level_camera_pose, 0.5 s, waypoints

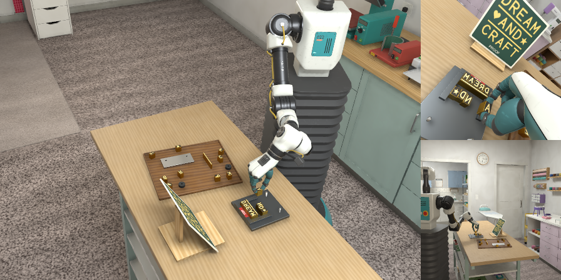R 225 1120 1169, 0 100 0, -89 0 -45, 7, tips 17 32 124, 17 62 125, 7 45 63, -10 42 56, -22 42 51. Base. Camera 1204, 3 61 79, 100 -4 0
R556780542500600500411500455007t500500500i500500500m500500500r500500500l500500500 B500500500

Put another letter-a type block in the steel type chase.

R555789539500600500411500455000t505526489i502474488 B501500501
